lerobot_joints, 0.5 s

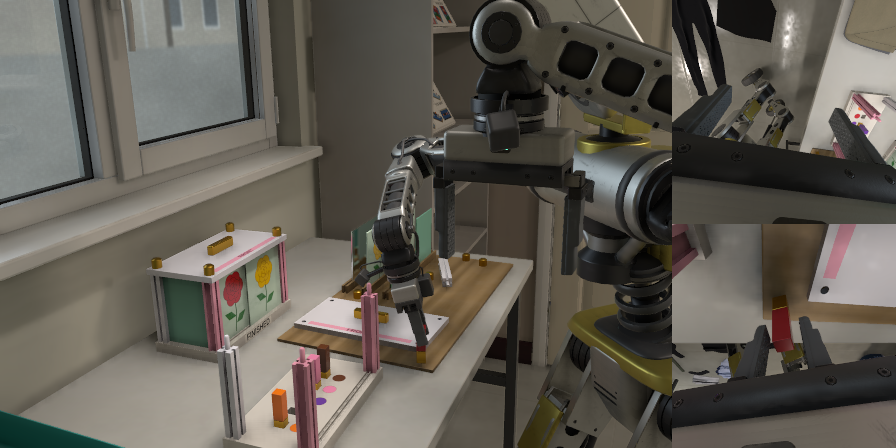R joints 74 69 -101 129 -96 75 83, 259 -232 66, -24 11 -97, -40 -92 0, 34. L joints 134 59 -102 100 -63 112 -92, 380 301 413, 0 0 -100, 71 -71 0, 110. Torso joints 401. Base. Camera 686 859 626, -23 -93 -28, -97 25 -4
{"right_j1.pos": 73.9, "right_j2.pos": 68.6, "right_j3.pos": -101.4, "right_j4.pos": 128.8, "right_j5.pos": -96.1, "right_j6.pos": 74.7, "right_j7.pos": 83.4, "right_grip.pos": 31, "left_j1.pos": 133.6, "left_j2.pos": 59.3, "left_j3.pos": -101.8, "left_j4.pos": 99.6, "left_j5.pos": -63.2, "left_j6.pos": 111.7, "left_j7.pos": -91.7, "left_grip.pos": 100, "t1.pos": 400.8, "forward.pos": 0.0, "left.pos": 0.0, "turn_left.pos": 0.0}

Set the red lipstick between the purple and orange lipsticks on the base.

{"right_j1.pos": 73.4, "right_j2.pos": 68.4, "right_j3.pos": -101.6, "right_j4.pos": 128.4, "right_j5.pos": -96.7, "right_j6.pos": 74.3, "right_j7.pos": 83.4, "right_grip.pos": 0, "left_j1.pos": 133.6, "left_j2.pos": 59.3, "left_j3.pos": -101.8, "left_j4.pos": 99.6, "left_j5.pos": -63.2, "left_j6.pos": 111.7, "left_j7.pos": -91.7, "left_grip.pos": 100, "t1.pos": 400.8, "forward.pos": -0.1, "left.pos": 0.0, "turn_left.pos": 0.0}
